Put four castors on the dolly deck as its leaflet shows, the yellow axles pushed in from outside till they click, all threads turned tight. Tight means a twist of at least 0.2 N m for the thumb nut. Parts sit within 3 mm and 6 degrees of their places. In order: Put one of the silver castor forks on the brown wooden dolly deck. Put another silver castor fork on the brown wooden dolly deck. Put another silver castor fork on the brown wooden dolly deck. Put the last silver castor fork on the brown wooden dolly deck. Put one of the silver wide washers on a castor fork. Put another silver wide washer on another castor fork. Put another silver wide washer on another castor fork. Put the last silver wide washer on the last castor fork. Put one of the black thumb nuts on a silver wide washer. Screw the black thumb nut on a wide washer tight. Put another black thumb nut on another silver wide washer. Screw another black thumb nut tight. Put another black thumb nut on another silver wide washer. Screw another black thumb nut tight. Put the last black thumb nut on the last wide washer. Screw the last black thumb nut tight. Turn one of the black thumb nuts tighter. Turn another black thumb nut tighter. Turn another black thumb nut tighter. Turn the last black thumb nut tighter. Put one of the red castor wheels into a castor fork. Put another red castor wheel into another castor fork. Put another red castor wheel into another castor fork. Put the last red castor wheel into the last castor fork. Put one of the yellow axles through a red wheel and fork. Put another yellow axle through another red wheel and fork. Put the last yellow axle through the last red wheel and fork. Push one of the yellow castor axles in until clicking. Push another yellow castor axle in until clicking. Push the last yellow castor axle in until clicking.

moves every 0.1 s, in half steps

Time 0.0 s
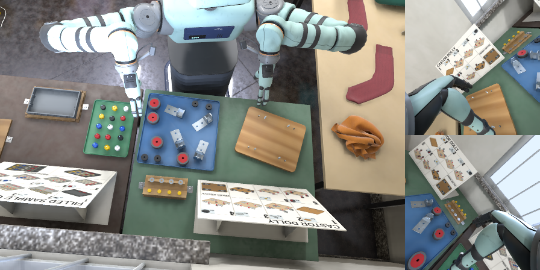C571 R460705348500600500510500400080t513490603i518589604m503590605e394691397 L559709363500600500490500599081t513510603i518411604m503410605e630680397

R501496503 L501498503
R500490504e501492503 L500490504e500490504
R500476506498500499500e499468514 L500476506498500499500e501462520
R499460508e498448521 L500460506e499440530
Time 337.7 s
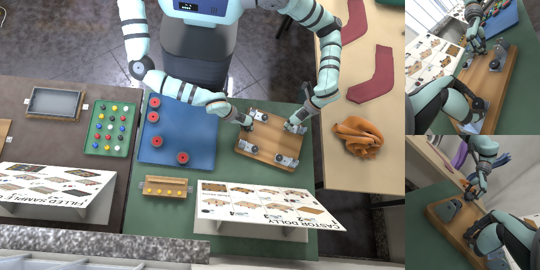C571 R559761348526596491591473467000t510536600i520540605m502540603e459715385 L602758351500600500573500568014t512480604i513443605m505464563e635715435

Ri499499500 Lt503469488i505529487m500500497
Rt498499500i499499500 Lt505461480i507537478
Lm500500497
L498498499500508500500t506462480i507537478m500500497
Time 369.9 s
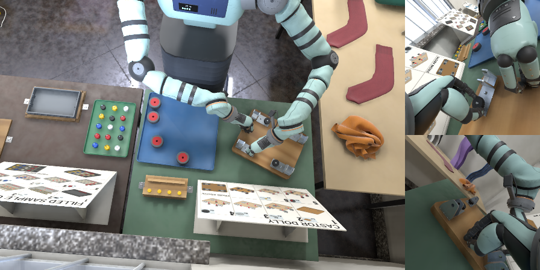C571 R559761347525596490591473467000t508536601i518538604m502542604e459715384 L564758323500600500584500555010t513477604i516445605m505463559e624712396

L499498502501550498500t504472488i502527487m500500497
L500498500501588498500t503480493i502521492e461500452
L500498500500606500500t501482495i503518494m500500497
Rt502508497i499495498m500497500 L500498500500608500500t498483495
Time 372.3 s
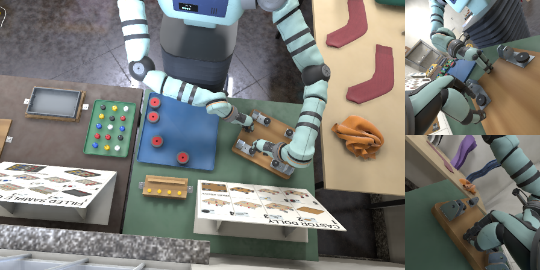C571 R559761348525596490591473468000t511541601i520538604m502542604e459715384 L569751321500600500591500458019t513483605i512439605m505464562e610704377

L514498492500442500500
Ri502502501 L514498492499444502500
L516498491499444502500
L516498491500444500500
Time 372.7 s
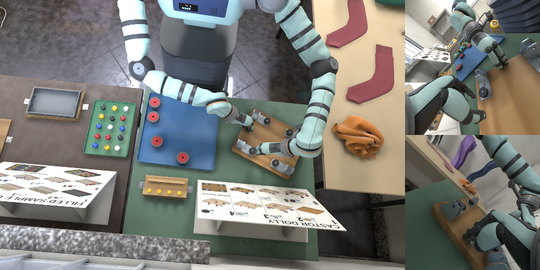C571 R559761348525596491591473468000t511541601i520538604m502542604e459715384 L572750319500600500600500501019t513483605i512439605m505464562e618705385

L514500492500444500500
L514500492500444500500
L516498493500444500500
Rm499501502 L516498493499444502500
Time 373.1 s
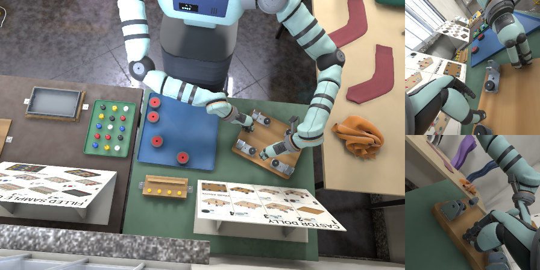C571 R559761348526596491591473467000t511541601i521538604m502542604e459715384 L576750317501600500590499544019t513483605i512439605m505464562e625703392

L514500492497444501500
L514500491498444499500
L514500491500444500500
Rt498495501 L514500492500442500500e508500512
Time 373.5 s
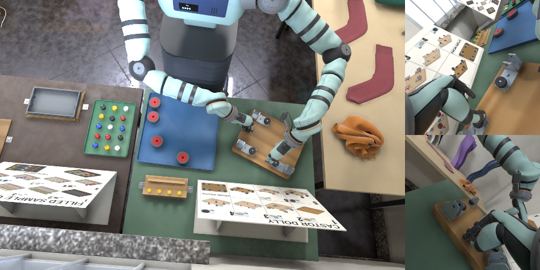C571 R559761348526596491591473468000t511541601i521538604m502541604e459715384 L579751315500600500563500578019t513483605i512439605m505464562e629701396

L514500492500444500500
L514500492500446500500
Ri501502501 L514502492500450500500
L511502494500456500500
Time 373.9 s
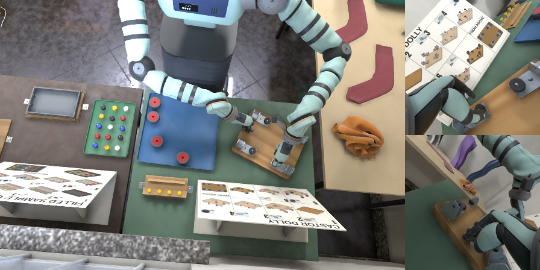C571 R559761348526596491591473468000t511540600i521538604m502541604e459715384 L583751313500600500526500596019t513483605i512439605m505464562e630702397

L511506494500470500500
L517512489500486500500
L514512491
L506504496500498500500
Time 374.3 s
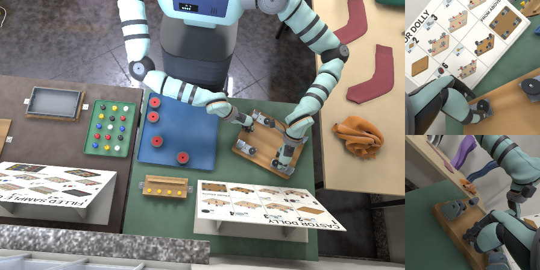C571 R559761348526596491591473468000t511540600i521538604m502541604e459715384 L586753312500600500512500599019t513483605i512439605m505464562e629704397

hold
hold
hold
Le494518504
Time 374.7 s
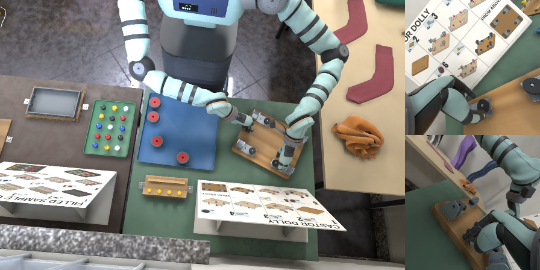C571 R559761348526596491591473468000t511540600i521538604m502541604e459715384 L586753311500600500512500599019t513483605i512439605m505464562e629704397

Le484542509
Le476556512
Le470560512
Le471552508
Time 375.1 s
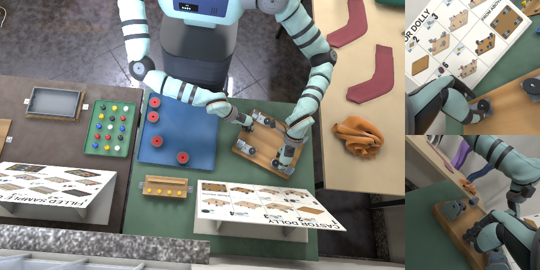C571 R559761348526596491591473468000t511540600i521538604m502541604e459715384 L586753311499600500512500599019t513483605i512439605m505464562e624715399

Ri500502501
hold
hold
hold
L498510499t500499500
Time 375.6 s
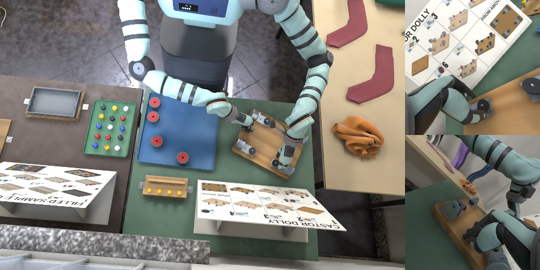C571 R559761348526596491591473468000t511540600i520539604m502542604e459715384 L586753312500600500512500599019t513483605i512439605m505464562e622718400

L498518499
L498518499
L498514499
L500508500
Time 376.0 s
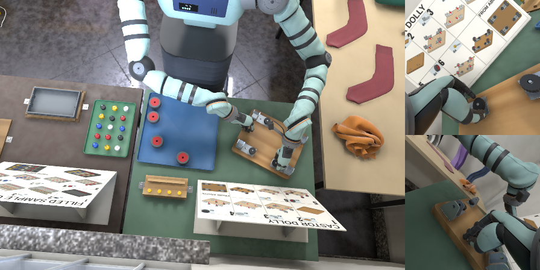C571 R559761348526596491591473468000t511540600i520539604m502542604e459715384 L586757311500600500512500599018t513482605i512439605m505464562e621719400

L500502500
hold
Lt499497500i500503500
Lt499495500i500506500
Lt500495500
